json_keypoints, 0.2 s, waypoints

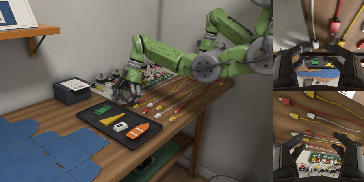R 403 -183 88, 12 12 -99, -34 94 7, 78, tips 18 -47 147, 18 47 147, -18 47 146, -18 -47 147. L 524 278 15, 3 41 -91, -100 5 -1, 24, tips 18 20 131, 18 -20 130, -18 -20 131, -18 20 130. Base. Camera -28 831 416, 60 -69 -41, -75 -66 1
{"right": {"points": [388.7, -197.7, 206.7, 419.2, -229.3, 84.8, 386.1, -137.3, 92.0], "thumb": [18.4, -47.1, 146.8], "index": [18.4, 47.0, 146.6], "middle": [-18.4, 47.2, 146.4], "ring": [-18.4, -47.1, 146.8]}, "left": {"points": [520.1, 228.9, 124.1, 501.4, 278.7, 14.3, 545.7, 276.5, 14.7], "thumb": [18.4, 20.2, 130.8], "index": [18.4, -20.2, 129.8], "middle": [-18.4, -20.2, 130.6], "ring": [-18.4, 20.3, 130.2]}, "base": [0.0, 0.0, 0.000]}

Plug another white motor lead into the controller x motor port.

{"right": {"points": [389.0, -197.4, 206.8, 419.4, -228.9, 84.9, 386.5, -137.3, 92.0], "thumb": [18.4, -47.0, 146.8], "index": [18.4, 47.2, 146.5], "middle": [-18.4, 47.6, 146.7], "ring": [-18.4, -47.0, 146.8]}, "left": {"points": [512.7, 229.3, 121.4, 493.5, 279.3, 11.8, 538.0, 277.2, 12.0], "thumb": [18.4, 20.7, 130.8], "index": [18.4, -20.7, 130.7], "middle": [-18.4, -20.9, 130.9], "ring": [-18.4, 20.2, 130.3]}, "base": [0.1, 0.1, 0.001]}
